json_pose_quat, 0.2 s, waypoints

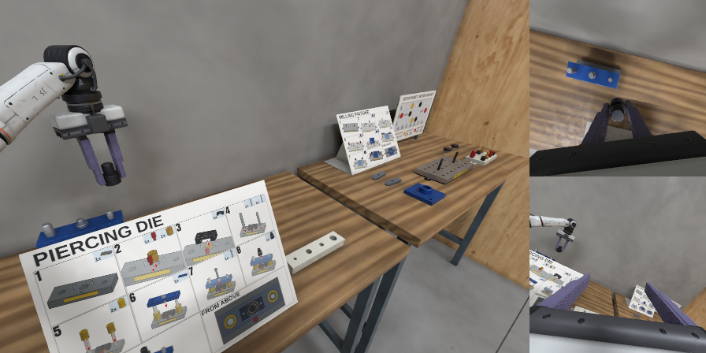R 372 -129 1395, 67 74 -7, 69 -59 42, 128. L 421 628 1129, 0 0 -100, 99 -14 0, 37. Base. Head 28 28. Camera 151 43 1401, 78 41 -47, 47 -88 0
{"right": {"position": [0.372, -0.129, 1.395], "rotation": [0.135, -0.591, -0.433, -0.667], "gripper": 0.128}, "left": {"position": [0.421, 0.628, 1.129], "rotation": [0.001, -0.755, -0.656, 0.000], "gripper": 0.037}, "base": [0.000, 0.000, 0.000], "head": [0.487, 0.491]}

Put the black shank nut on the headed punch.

{"right": {"position": [0.371, -0.129, 1.395], "rotation": [0.135, -0.590, -0.433, -0.668]}, "left": {"position": [0.420, 0.628, 1.130], "rotation": [0.001, -0.754, -0.657, 0.000], "gripper": 0.000}}
